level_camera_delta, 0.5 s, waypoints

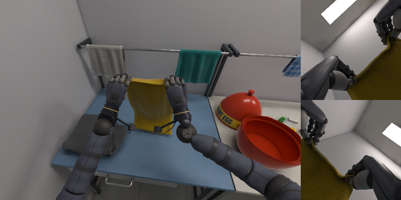R 78 308 461, -5 0 100, -28 -96 -1, 0, tips 17 42 125, 22 54 127, 2 50 126, -13 47 122, -28 49 109. L -95 309 474, 19 0 98, -27 96 5, 0, tips 16 -38 126, 22 -52 126, 4 -50 125, -12 -47 122, -28 -49 110. Base. Head 0 42. Camera 1497, 0 67 74, 100 0 0

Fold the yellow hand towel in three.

R500499498500500500500t503535481i496476489m503490494r500500500 L500499498500500500500t504461479i497522490m501509495r500499500l500500500 B500500500
